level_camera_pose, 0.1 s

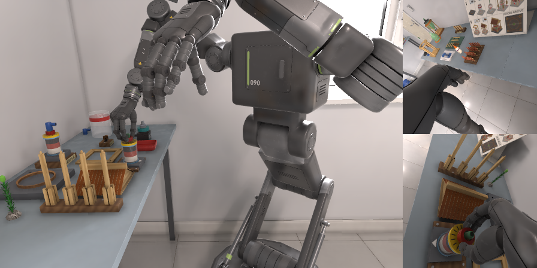R -281 298 912, 1 100 -1, -44 0 -90, 24, tips 15 26 124, 24 65 125, 6 66 126, -10 43 56, -22 42 51. L -39 67 418, 0 100 0, 66 0 75, 96, tips 15 12 123, 21 -106 124, 4 -106 125, -13 -107 122, -28 -104 102. Base. Camera 419, -1 31 95, 100 3 0
R430575478501600499456500410024t500500500i500500500m500500500r500500500l500500500 L490517355500600500566500575096t500500500i500500500m500500500r500500500l500500500 B500500500

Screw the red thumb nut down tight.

R429575478500600499418499442009t501514496i499492497m500492497r499500500l501499501 L490517354
